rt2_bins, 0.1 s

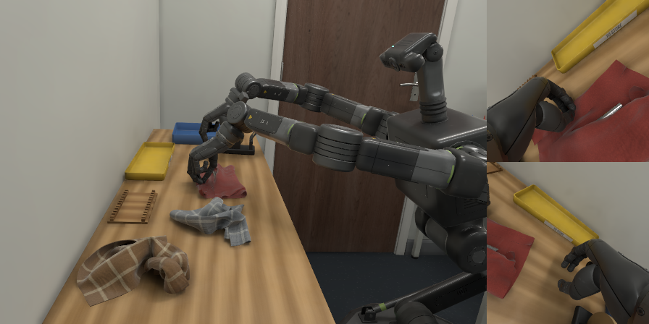R 688 -310 867, 2 3 -100, 100 -2 2, 22, tips 15 28 124, 23 65 125, 6 65 125, -10 41 66, -21 39 59. L 721 -88 814, 2 0 -100, -100 2 -2, 0, tips 16 -44 122, 23 -54 124, 6 -52 123, -10 -40 61, -21 -40 55. Base. Camera 710 983 1231, -9 -94 -32, -100 8 6

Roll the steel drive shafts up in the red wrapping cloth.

0 128 128 128 128 128 128 197 128 128 128 128 128 128 128 128 128 128 128 128 128 128 128 128 128 128 128 128 128 254 128 129 129 128 127 129 128 128 128 128 127 128 128 128 128 128 128 128
